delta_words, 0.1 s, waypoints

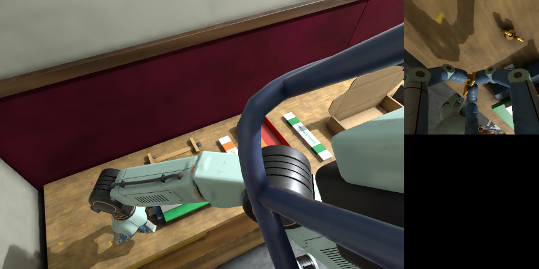R -210 744 253, -1 100 1, 68 0 73, 9, tips 0 -15 132, 9 5 132, -10 7 132. Base. Camera 783, -2 77 63, 100 3 0

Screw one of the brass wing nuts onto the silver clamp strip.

R right 1 up 21 ccw 4 close 9t500504498i495497496m504497497 B500500500
